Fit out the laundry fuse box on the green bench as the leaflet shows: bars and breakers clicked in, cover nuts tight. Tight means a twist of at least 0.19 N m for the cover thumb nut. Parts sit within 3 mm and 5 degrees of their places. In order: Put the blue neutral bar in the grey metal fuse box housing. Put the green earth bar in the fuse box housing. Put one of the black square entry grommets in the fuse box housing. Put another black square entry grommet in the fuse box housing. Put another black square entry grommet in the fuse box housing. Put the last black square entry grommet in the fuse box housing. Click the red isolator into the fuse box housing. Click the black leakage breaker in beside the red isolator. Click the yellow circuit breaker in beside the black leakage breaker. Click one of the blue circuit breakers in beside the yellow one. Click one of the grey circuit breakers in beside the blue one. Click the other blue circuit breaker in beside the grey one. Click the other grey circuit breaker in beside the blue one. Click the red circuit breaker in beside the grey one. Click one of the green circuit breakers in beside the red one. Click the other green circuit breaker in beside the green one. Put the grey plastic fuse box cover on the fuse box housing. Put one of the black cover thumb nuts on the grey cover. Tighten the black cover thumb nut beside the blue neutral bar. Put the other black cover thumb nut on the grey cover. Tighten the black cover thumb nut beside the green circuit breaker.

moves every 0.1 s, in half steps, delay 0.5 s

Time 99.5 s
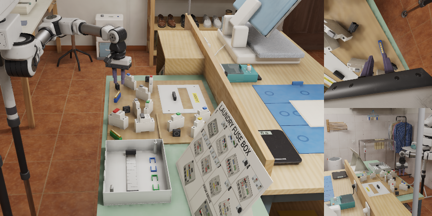C530 R455695643501600500403501523026e373640683

R500500502
hold
hold
hold
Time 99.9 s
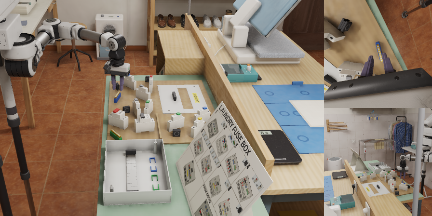C530 R454702643500600500402500522026e373643683

R496516502500498500500
R495532507
R495542509500498500500
R497542506
R498534502
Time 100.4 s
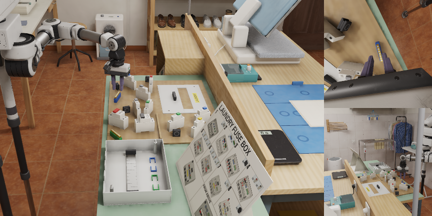C530 R454702644500600500402500522026e373643683

R500524500
R500514500
hold
hold
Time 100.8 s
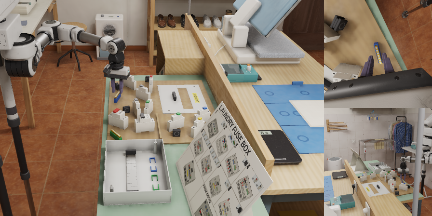C530 R453709645500600500402500520026e371647683

hold
R500500500500500500474
hold
hold
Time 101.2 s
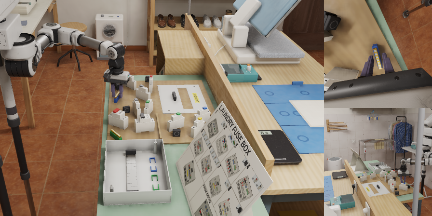C530 R453713645500600500402500520026e371649683

hold
hold
hold
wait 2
R500484500
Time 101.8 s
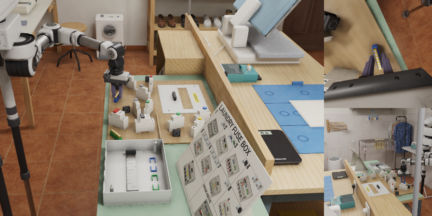C530 R453713645500600500402500520013e371649683

R500464500e498490500
R500432500
R500406498
R503392490
R510398475
R523430444500498500500
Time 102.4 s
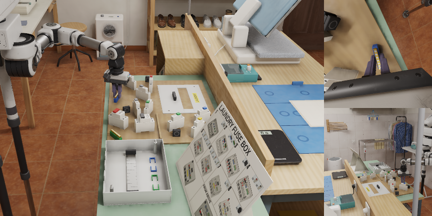C530 R453711645500600500402500520013e371647683

R534466412500496500500
R544490387500496500500
R549498375498494500500
R550500369498492500500
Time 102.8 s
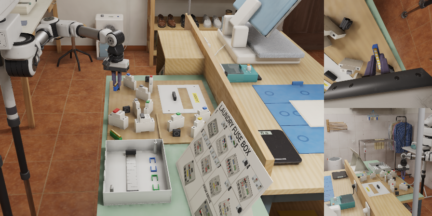C530 R453692644500600500402500520013e373637682

R550500367498490500500
R550500369498488498500
R550500369500486498500
R550498369500486498500
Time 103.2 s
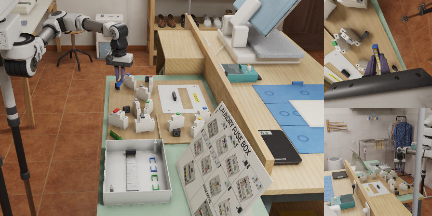C530 R461685625500600501402500518013e392632677

R550498369498486498500
R550498369498486498500
R550500371498486498500
R552500369500488498500
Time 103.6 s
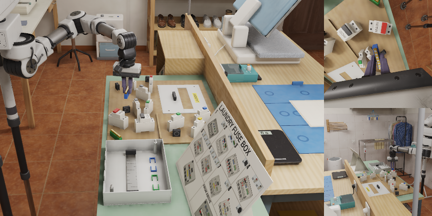C530 R471685597499600500400499510013e416628664

R552500369500488500500
R552500369498490498500
R550504373498492498500
R546526385
